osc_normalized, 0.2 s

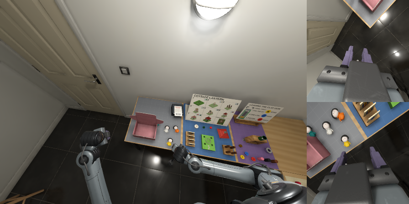R 252 -238 184, 18 -26 -95, -82 -57 0, 72. L 490 209 321, 31 -3 -95, -95 2 -31, 30. Base. Camera 224 -24 1023, 49 -18 -85, -35 -94 0

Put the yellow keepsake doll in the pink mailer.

[0.000, 0.000, 0.000, 0.000, 0.000, 0.000, -0.53, 0.000, 0.000, 0.000, 0.000, 0.000, 0.000, 0.36, 0.151, -0.110, 0.144]
